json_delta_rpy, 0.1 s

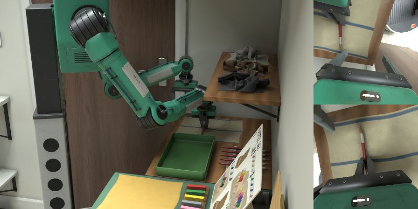R 583 75 816, 15 39 -91, 93 -37 0, 10. L 514 188 887, 1 0 -100, -94 35 -1, 110. Base. Camera 113 -1744 1629, 12 93 -35, 99 -13 -1

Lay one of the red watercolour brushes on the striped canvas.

{"right": {"grip": 0.00}}
